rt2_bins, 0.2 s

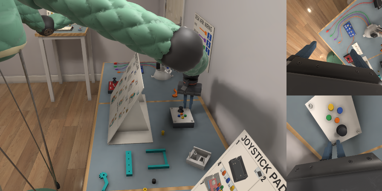R 739 -457 847, 0 0 -100, -52 85 0, 15. L 906 236 1119, 2 1 -100, 0 -100 -1, 110. Base. Camera -167 -1056 1503, 61 62 -49, 71 -70 0

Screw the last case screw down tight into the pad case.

0 128 128 128 128 128 211 220 128 128 128 128 128 128 0 128 128 128
